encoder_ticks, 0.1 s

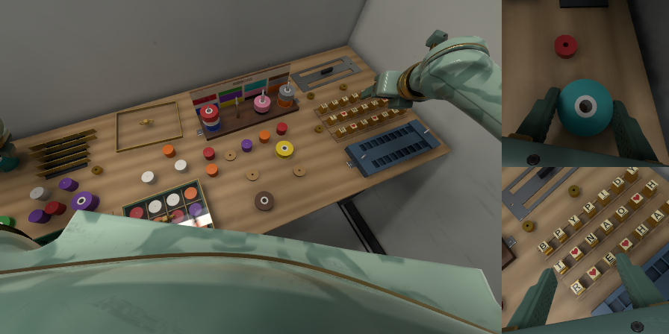R joints 58 52 -56 109 70 -90 -104, 563 -273 176, 57 1 -82, 1 -100 0, 65. L joints 12 52 16 52 34 -80 -86, 293 811 32, -10 60 -79, 98 19 1, 55. Torso joints 353. Base. Camera 122 9 568, 43 6 -90, 14 -99 0
2706,2637,1407,3288,2841,1025,866,65,2187,2641,2232,2641,2437,1143,1074,55,353,0,0,2048

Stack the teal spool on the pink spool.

2706,2637,1407,3288,2841,1025,866,65,2181,2642,2237,2649,2441,1138,1076,50,353,0,0,2048
